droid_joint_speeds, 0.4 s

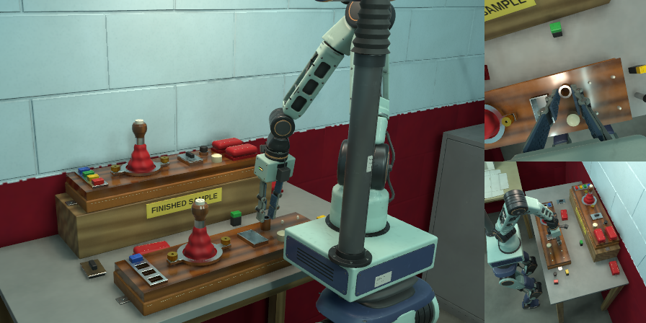R joints 52 24 58 143 -59 25 56, 365 9 111, 17 0 -99, 2 -100 0, 28. Torso joints 399. Base. Camera -780 907 751, 77 -55 -32, -57 -82 3

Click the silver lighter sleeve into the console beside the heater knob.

[-0.06, 0.02, -0.07, 0.00, -0.07, -0.03, 0.06, 0.86, 0.000, 0.000, 0.000, 0.000]
